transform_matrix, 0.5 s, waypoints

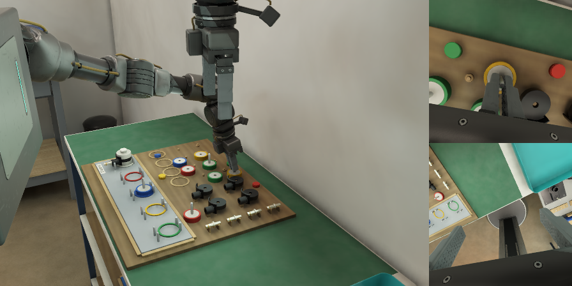R 456 -30 1308, 0 0 -100, 0 -100 0, 110. L 631 535 870, 24 6 -97, 25 -97 0, 6. Base. Camera 317 -689 1539, 18 89 -42, 98 -21 -1
right matrix: 1.000 0.000 0.000 0.456 0.000 -1.000 0.000 -0.030 0.000 0.000 -1.000 1.308; gripper: 0.110
left matrix: 0.937 0.254 0.240 0.631 0.246 -0.967 0.062 0.535 0.248 0.001 -0.969 0.870; gripper: 0.006
base: 0.000 0.000 0.000

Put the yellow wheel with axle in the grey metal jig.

left matrix: 0.937 0.253 0.241 0.590 0.245 -0.967 0.062 0.511 0.249 0.001 -0.969 0.924; gripper: 0.000
